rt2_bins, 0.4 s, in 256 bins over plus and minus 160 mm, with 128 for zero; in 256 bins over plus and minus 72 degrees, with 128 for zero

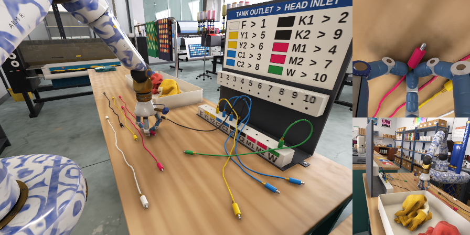R 471 272 819, 1 1 -100, -99 -12 -1, 4, tips 0 -14 132, 11 7 131, -1 2 132. Base. Camera 289 -338 1190, 41 80 -44, 88 -47 -3

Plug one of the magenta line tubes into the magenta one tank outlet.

0 133 91 179 128 128 128 255 128 128 128 127 127 128 128 128 128 128 128 128
